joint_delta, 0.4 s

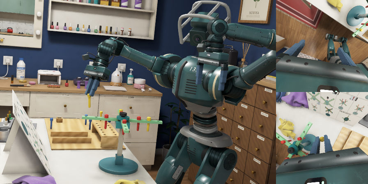R joints 112 32 -103 92 -85 67 -141, 564 -98 296, 39 19 -90, 37 -93 -4, 15. L joints 13 128 13 114 -44 96 -153, 297 349 418, 0 0 -100, 0 -100 0, 110. Torso joints 410. Base. Camera 1264 1336 603, -54 -82 -17, -84 54 10

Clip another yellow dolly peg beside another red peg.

R471390536430487463431485
